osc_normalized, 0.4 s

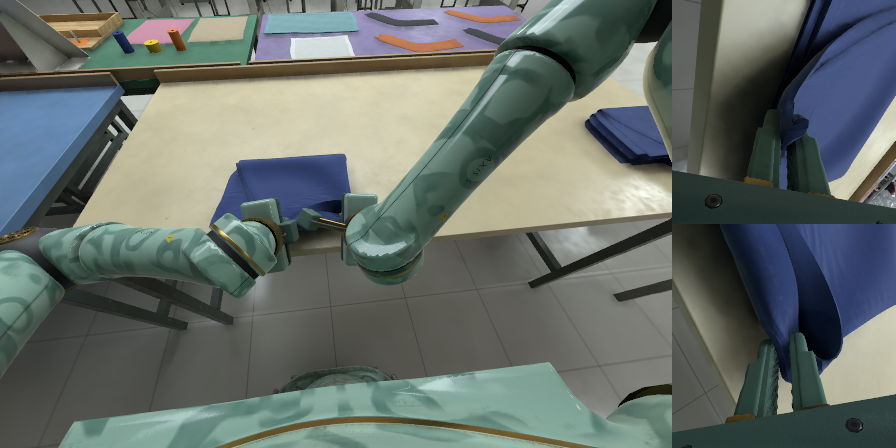R 448 -50 37, 65 11 -75, 76 -9 65, 11. L 450 73 37, 65 -10 -75, 76 9 65, 7. Base. Head -6 57. Camera 200 -7 418, 54 -5 -84, -10 -99 0

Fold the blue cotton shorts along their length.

[-0.034, -0.002, -0.009, 0.000, 0.000, 0.000, 0.96, -0.030, 0.001, -0.008, -0.001, -0.005, 0.000, 0.93, 0.000, 0.000, 0.000, 0.000, 0.000]
